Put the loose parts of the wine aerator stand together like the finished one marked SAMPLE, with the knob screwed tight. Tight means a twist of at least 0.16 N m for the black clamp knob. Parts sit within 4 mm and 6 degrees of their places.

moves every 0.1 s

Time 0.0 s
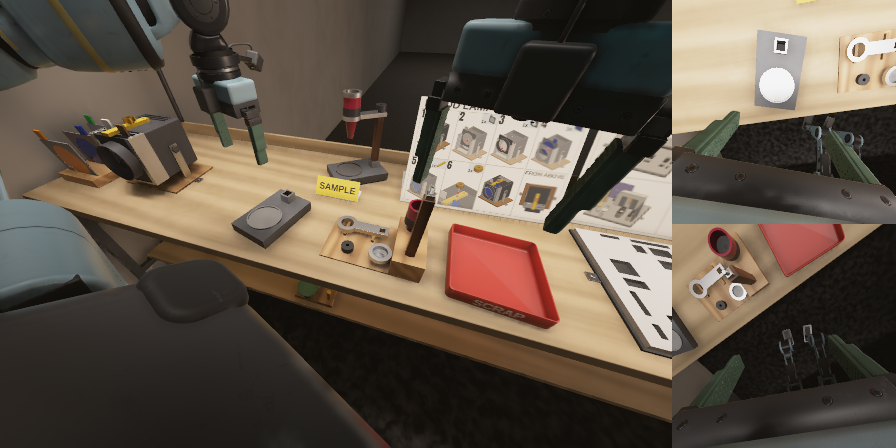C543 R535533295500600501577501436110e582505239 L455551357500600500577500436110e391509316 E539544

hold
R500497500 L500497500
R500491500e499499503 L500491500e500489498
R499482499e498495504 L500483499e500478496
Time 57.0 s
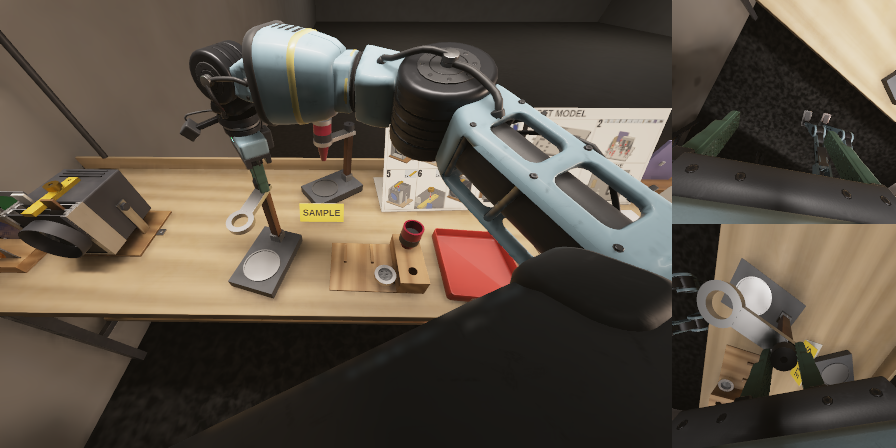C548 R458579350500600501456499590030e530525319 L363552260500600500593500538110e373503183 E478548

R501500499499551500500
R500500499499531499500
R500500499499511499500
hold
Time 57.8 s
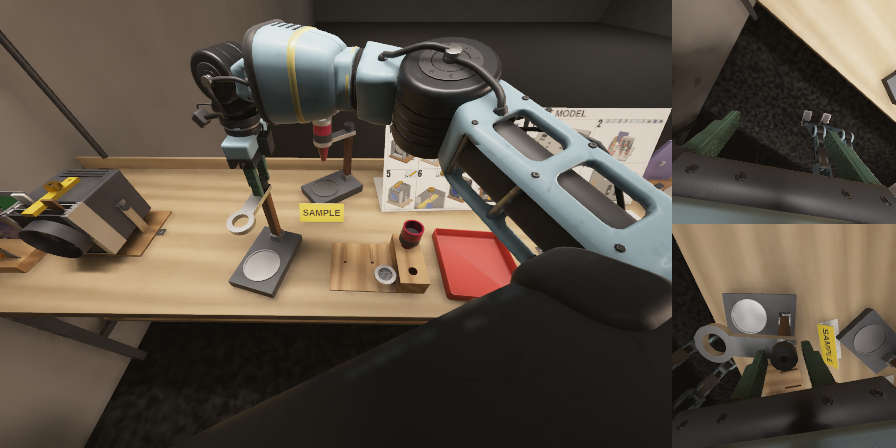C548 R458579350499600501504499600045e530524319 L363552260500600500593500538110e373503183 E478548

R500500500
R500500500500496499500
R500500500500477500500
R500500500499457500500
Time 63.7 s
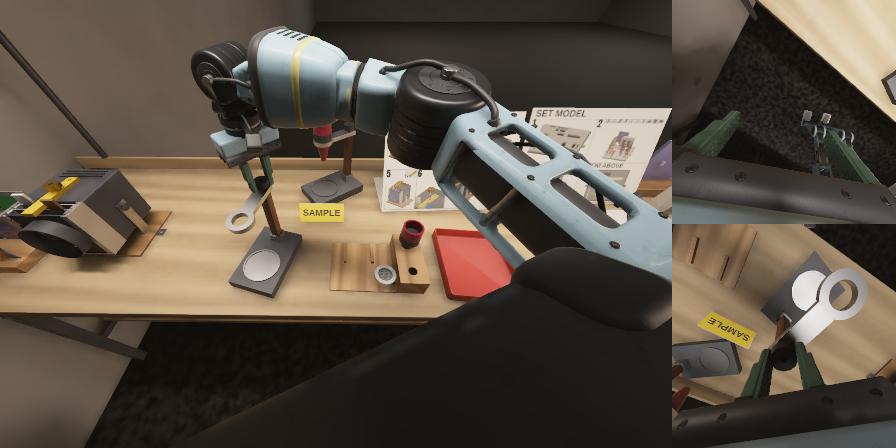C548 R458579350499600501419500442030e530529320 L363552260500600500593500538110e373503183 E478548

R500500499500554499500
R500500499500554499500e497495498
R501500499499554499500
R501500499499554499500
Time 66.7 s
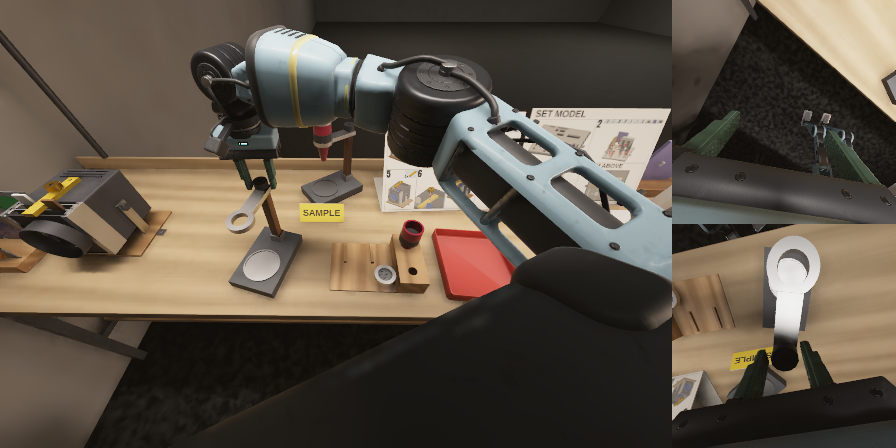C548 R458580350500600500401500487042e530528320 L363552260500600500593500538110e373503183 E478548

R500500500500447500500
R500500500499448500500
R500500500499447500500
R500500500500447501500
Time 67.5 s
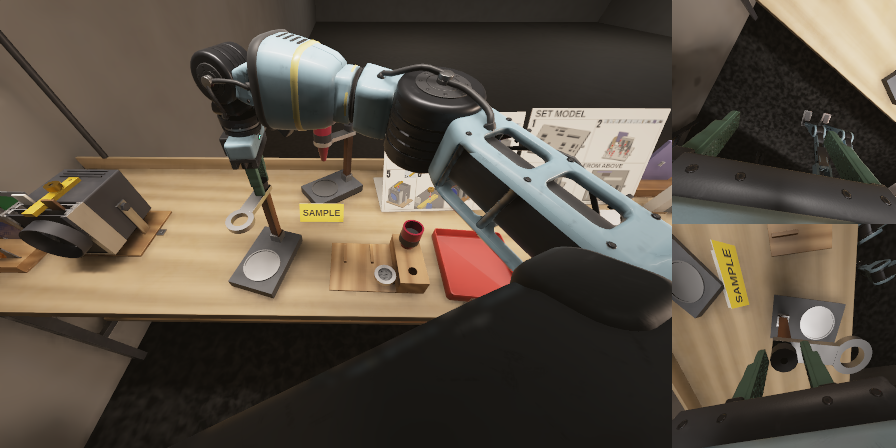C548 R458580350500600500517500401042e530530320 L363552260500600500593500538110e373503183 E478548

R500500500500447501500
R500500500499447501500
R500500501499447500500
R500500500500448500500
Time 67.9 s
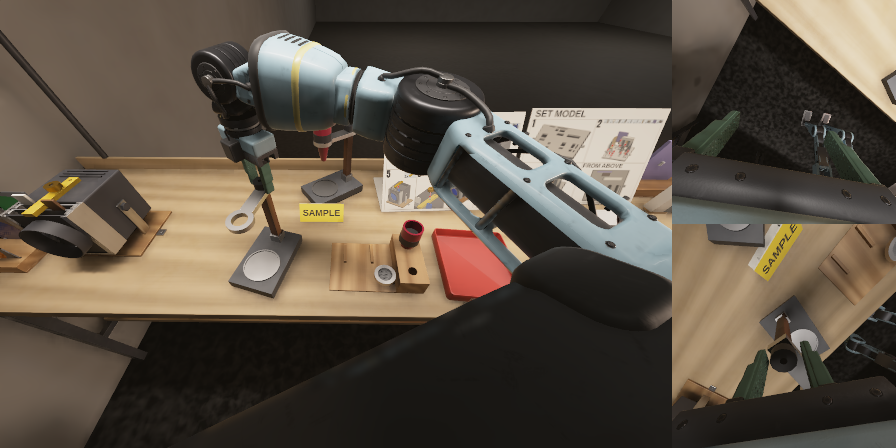C548 R458580350500600500583500444042e529531320 L363552260500600500593500538110e373503183 E478548

R500500500500448500500
R500500500499447500500
R500501500499447500500
R500501500500447500500
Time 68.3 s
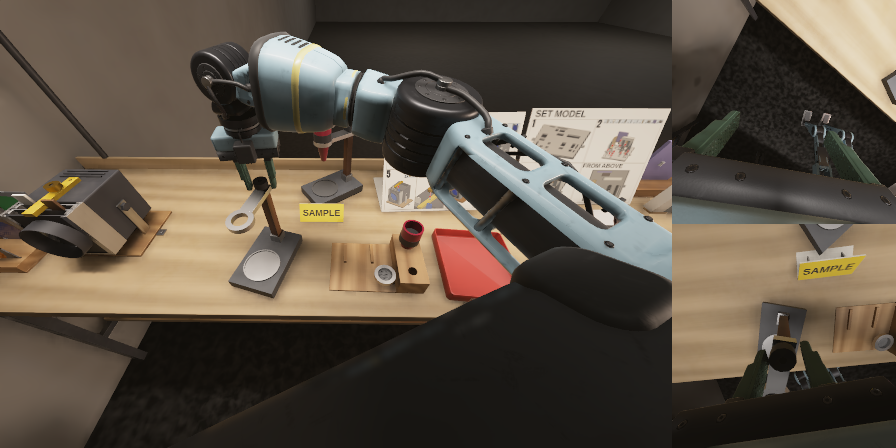C548 R458580350500600500598500521042e529532321 L363552260500600500593500538110e373503183 E478548

R500500500500459500500
R500499500499480500500
hold
hold
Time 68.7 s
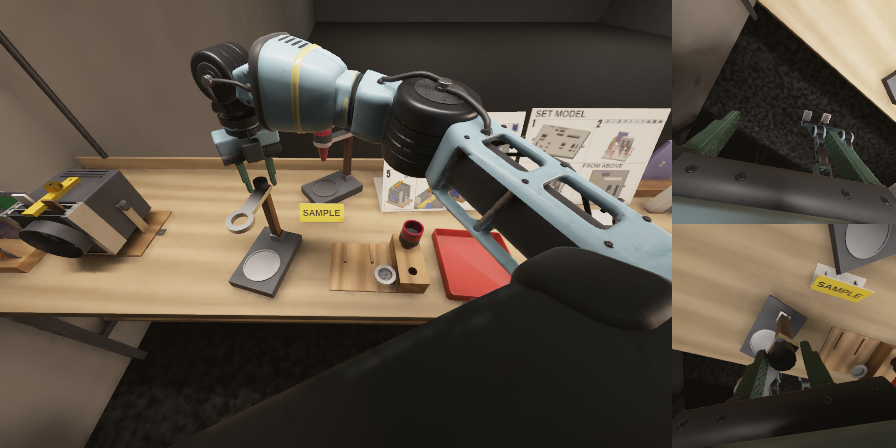C548 R458580350500600500588500547042e529532321 L363552260500600500593500538110e373503183 E478548

R500500500500501500460
R500500500501500500460
R500500500501500500460
hold
hold
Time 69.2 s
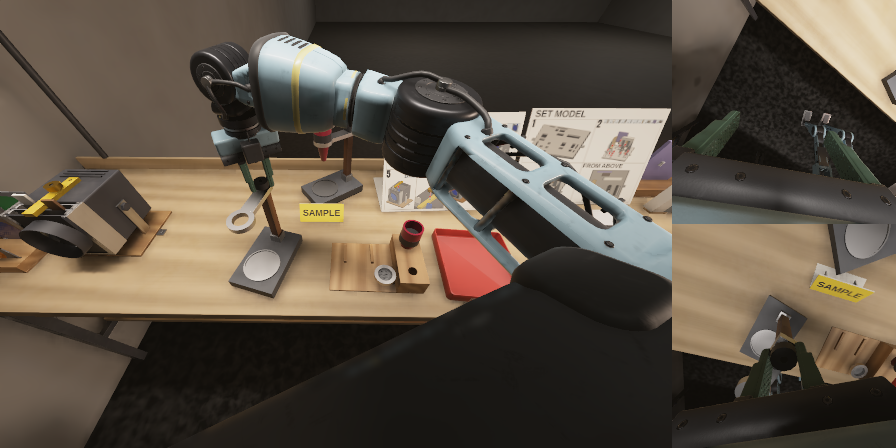C548 R458580350500600500588500547030e529532321 L363552260500600500593500538110e373503183 E478548

hold
hold
R500500500500500500500
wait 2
R500500500500523500504
R500500500500545500500
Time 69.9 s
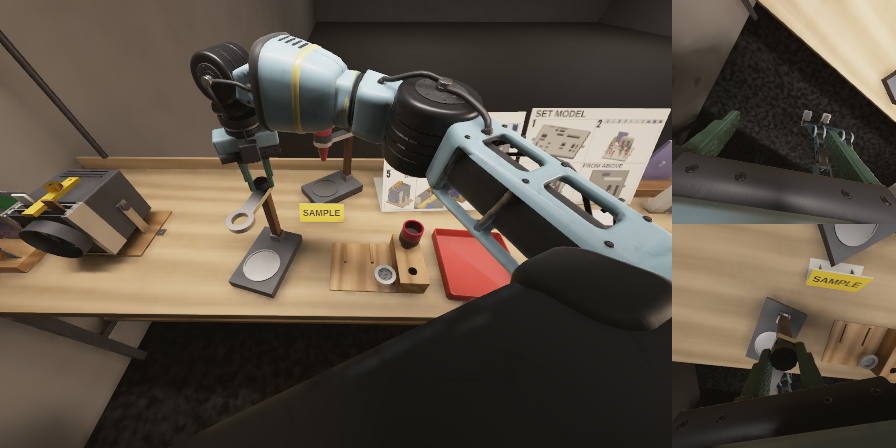C548 R458580350500600500597500525030e529532321 L363552260500600500593500538110e373503183 E478548

R500500500501552500500e501495500
R500500500501553499500
R500500501501554499500
R500500500501553499500
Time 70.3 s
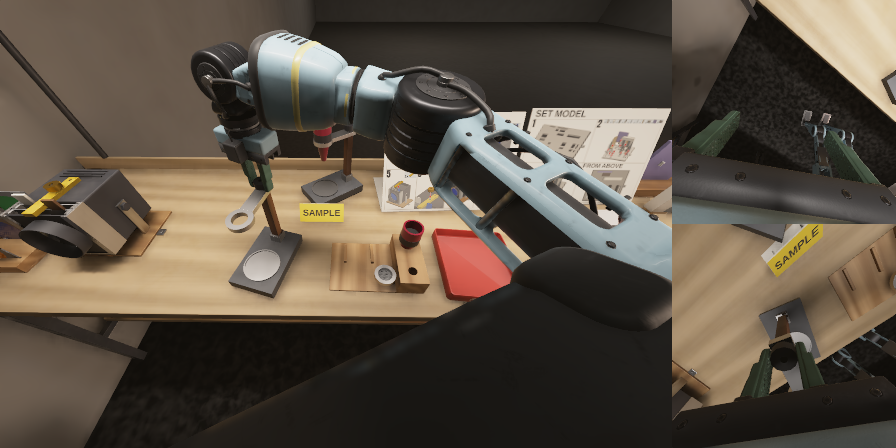C548 R458580350500600500585500447030e530531321 L363552260500600500593500538110e373503183 E478548

R501500500501553499500
R501500500501553499500
R501500500500553499500
R501500500500554499500
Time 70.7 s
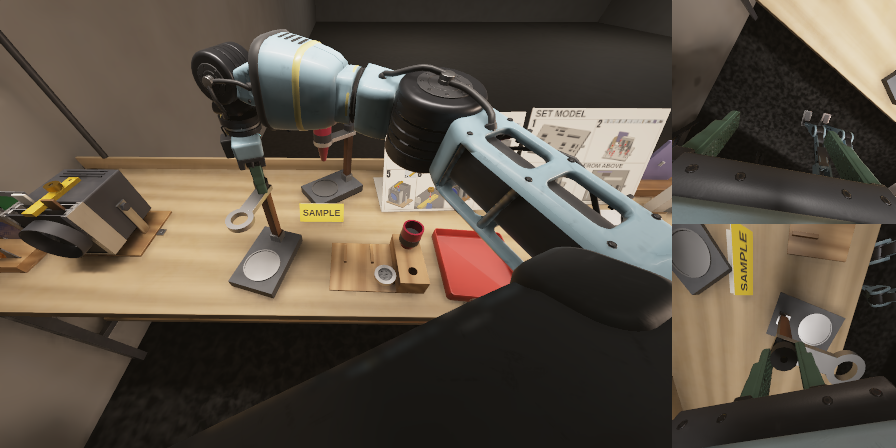C548 R458580350499600500521500402030e530530321 L363552260500600500593500538110e373503183 E478548

R501500500500553499500
R501500500500553499500
R501500500500554499500
R500500499500554499500
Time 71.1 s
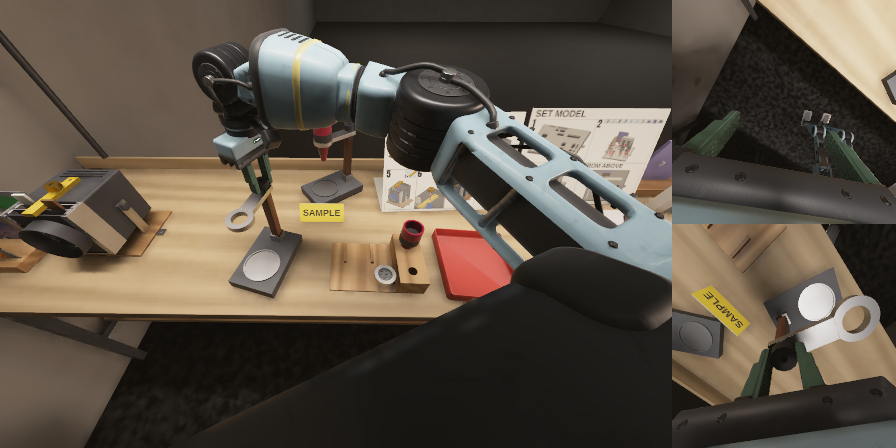C548 R458580350499600500443499418030e530530321 L363552260500600500593500538110e373503183 E478548

R500500499500553499500
R500500500500553499500e498494498
R501500500500553499500
R501500499500553499500
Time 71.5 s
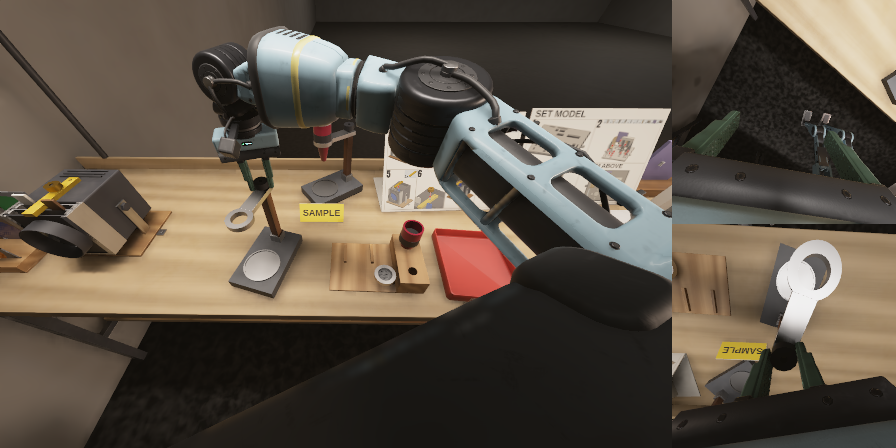C548 R458580350499600500401499484030e530528320 L363552260500600500593500538110e373503183 E478548

R501500499500553498500
R501500500500553498500
R501500500500554499500
R500500499500550499500
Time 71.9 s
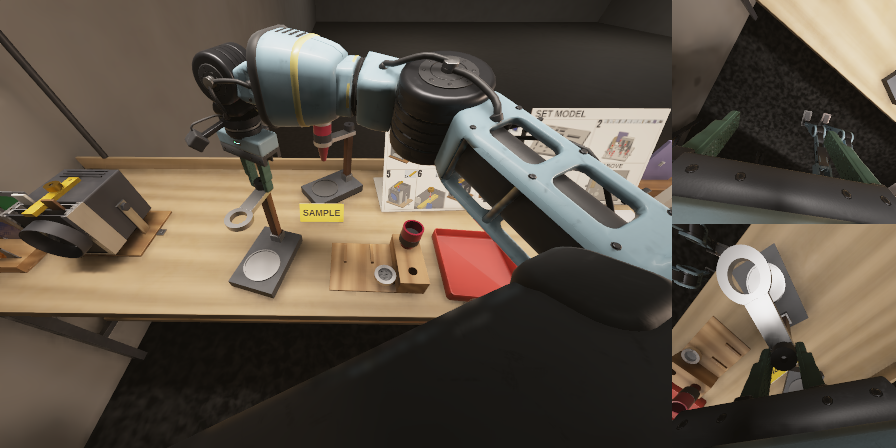C548 R458580350499600501419499559031e530527320 L363552260500600500593500538110e373503183 E478548

R500500499499532499500
R500500500500512499504
hold
hold
R501500500500501500500
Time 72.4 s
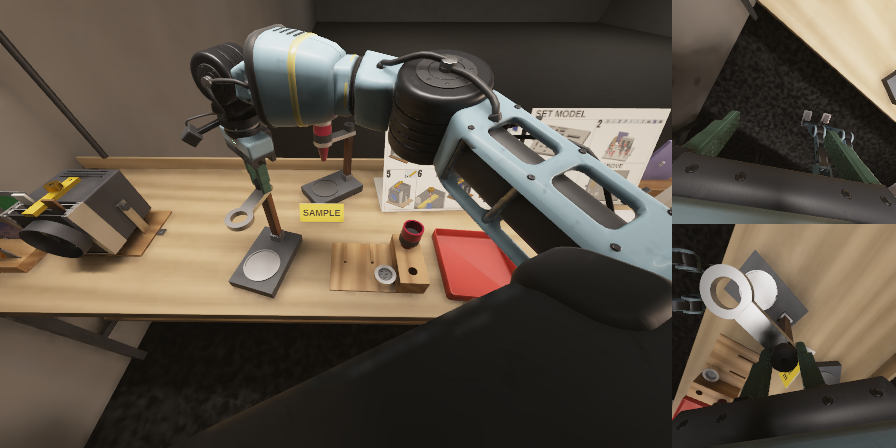C548 R458580350500600500431500573031e530526320 L363552260500600500593500538110e373503183 E478548

hold
hold
R501500500500501500518
hold
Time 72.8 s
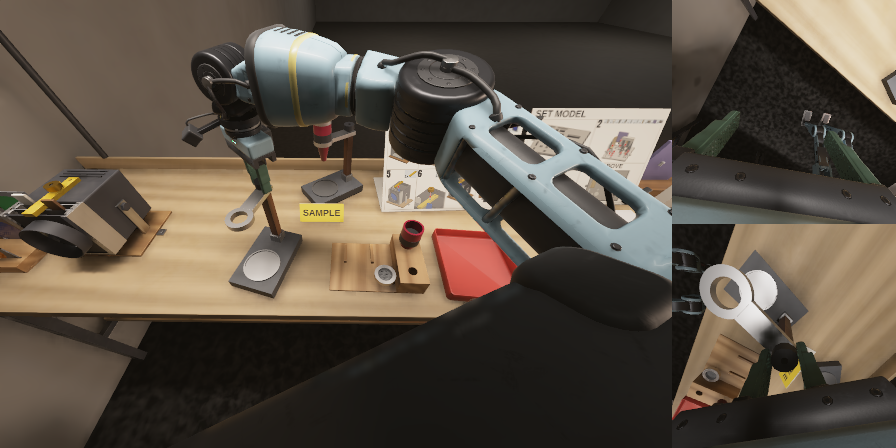C548 R458580350500600500432499573039e530526320 L363552260500600500593500538110e373503183 E478548

R500500500
hold
hold
hold
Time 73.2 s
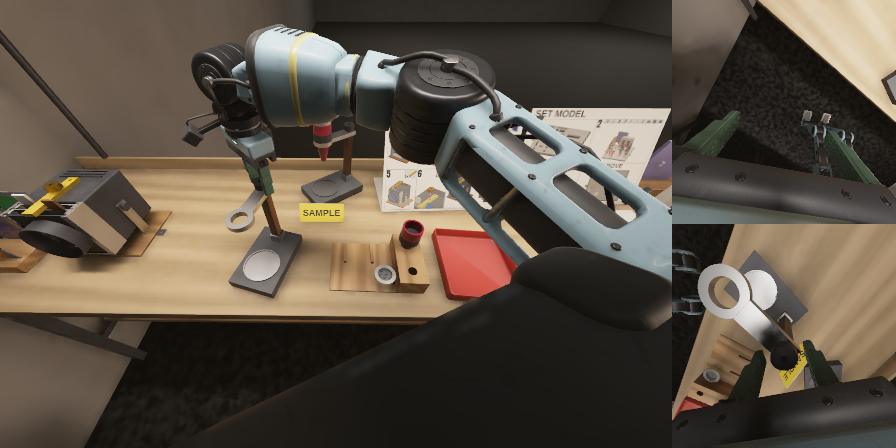C548 R458580350500600500432500573049e530526320 L363552260500600500593500538110e373503183 E478548

R502484500500499500500
R507470499500496500503
R520474498500490500500
R533488496499484500505
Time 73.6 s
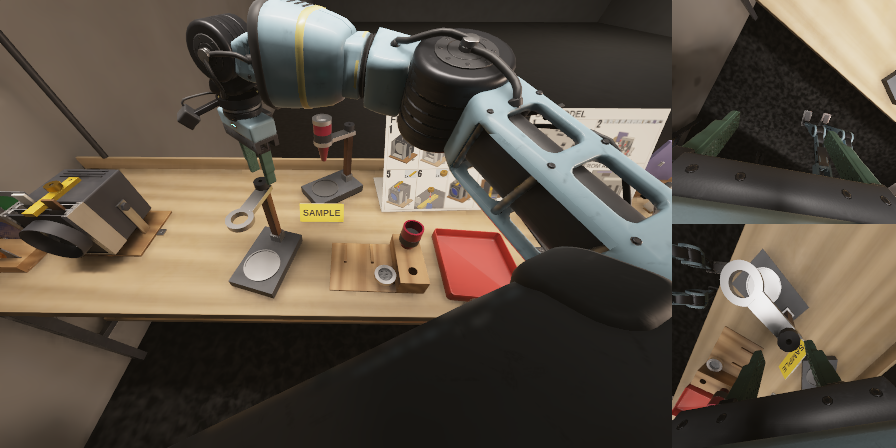C548 R462571350500600501427500568052e535522321 L363552260500600500593500538110e373503183 E478548

R540499496499482500500
R540506497500481500500
R539509496500481500500
R538509495500481500505
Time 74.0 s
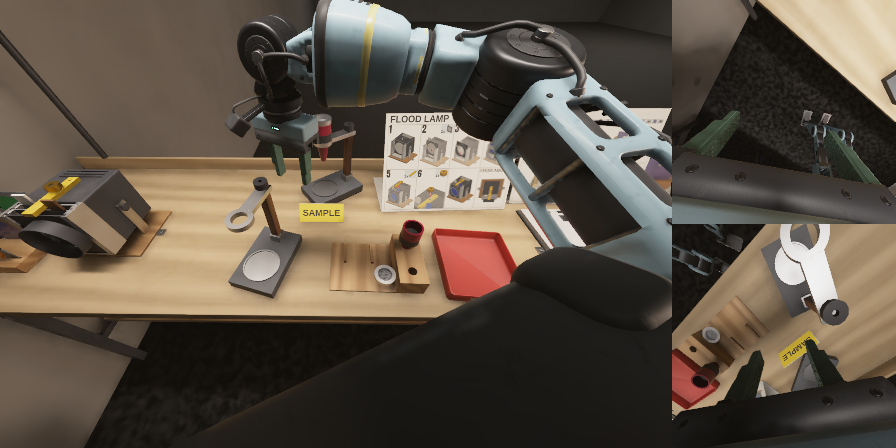C548 R480573348500600500411499545055e554522325 L363552260500600500593500538110e373503183 E478548

R538510496499481500500
R539510496499481499500e539502500
R540510496500481499500
R539509496500481500505
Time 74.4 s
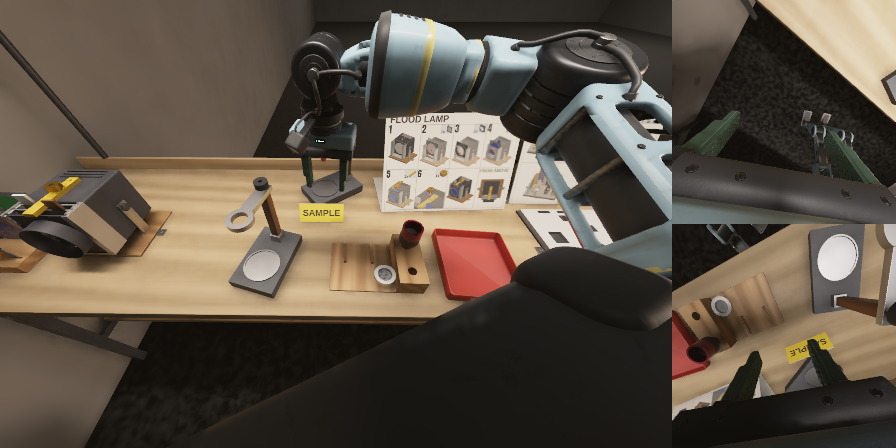C548 R497577346500600501401500517060e572524326 L363552260500600500593500538110e373504183 E478548

R539510496499481500500
R539509496499481500500
R539510496500481499500
R540511495500481499505
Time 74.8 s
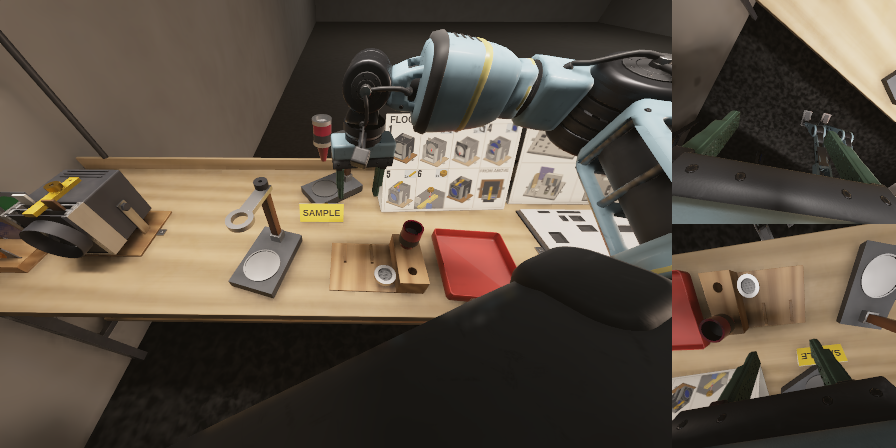C548 R514581344500600500401500487065e589528323 L363552260500600500593500538110e373504183 E478548

R543514495499482500500
R546517495499482500500
R547522495500484500500
R546526495500487500500
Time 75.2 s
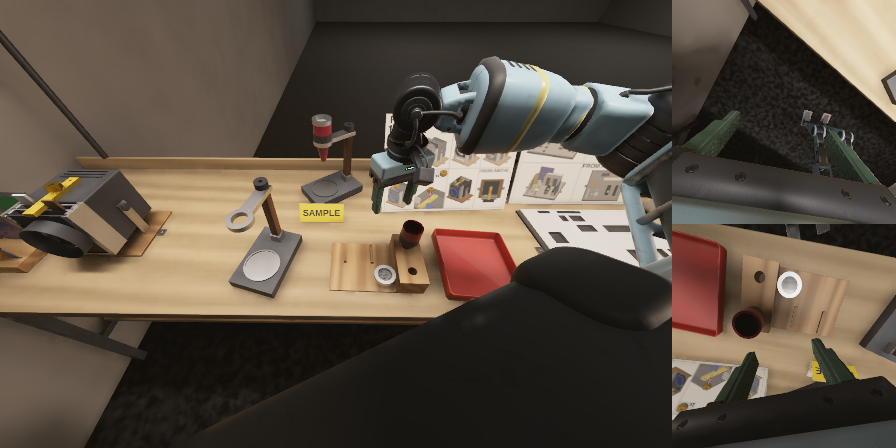C548 R534589342500600500408500461070e607534315 L363552260500600500593500538110e373504183 E478548

R538525496500492500500
R528521497500496499500e520505485
R517514498500498499500e511501491
R508507499e506503495
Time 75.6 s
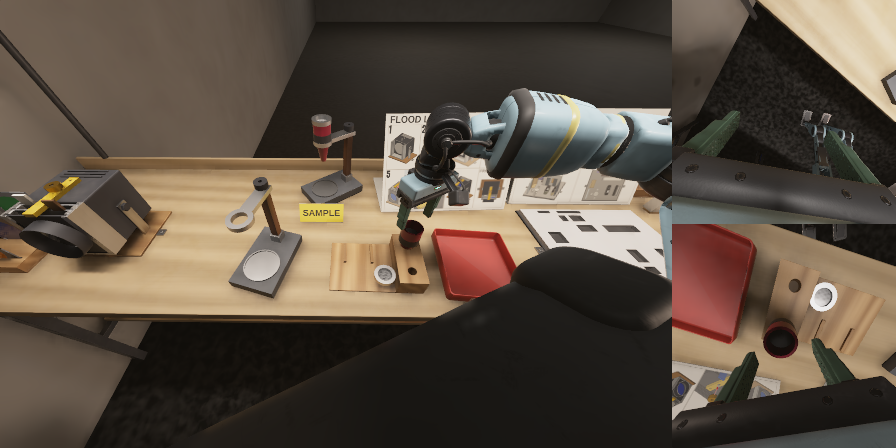C548 R546598340500600500411500454070e617537308 L363552260500600500593500538110e373504183 E478548

R503503499
R501501500
hold
hold
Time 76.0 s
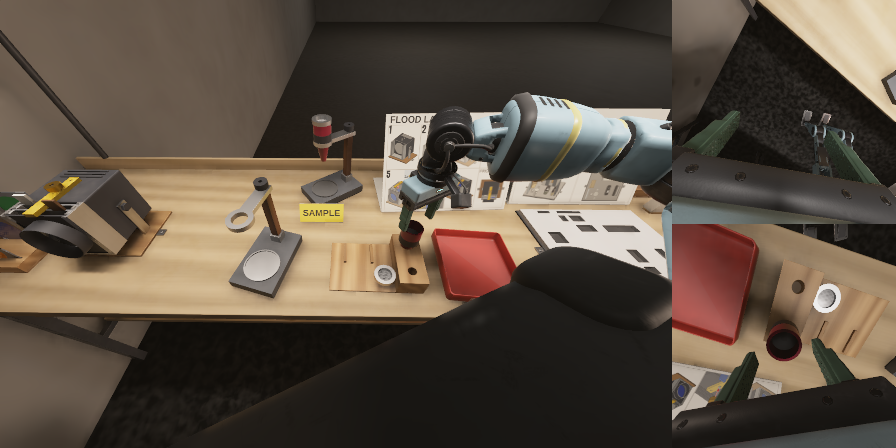C548 R548599340500600500412500453070e618538307 L363552260500600500593500538110e373504183 E478548

R500512501
R500523501
R500526501
R500522501
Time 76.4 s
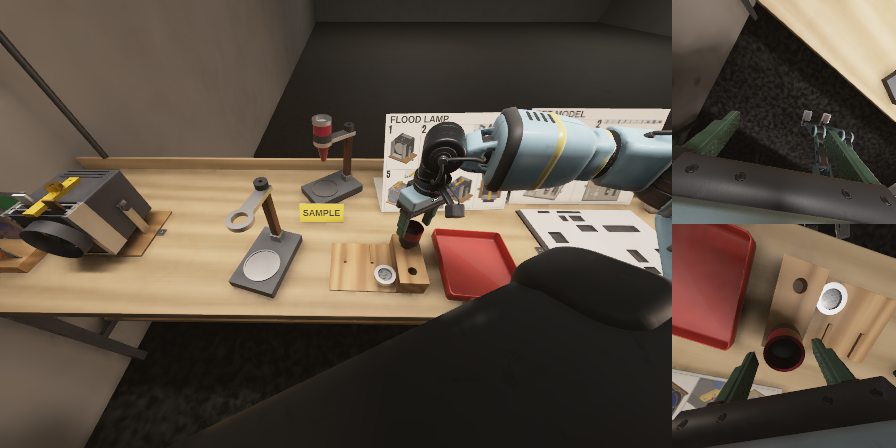C548 R548607341500600500412500453070e617540308 L363552260500600500593500538110e373503183 E478548

R500513500
hold
hold
hold
R500500500500500500460
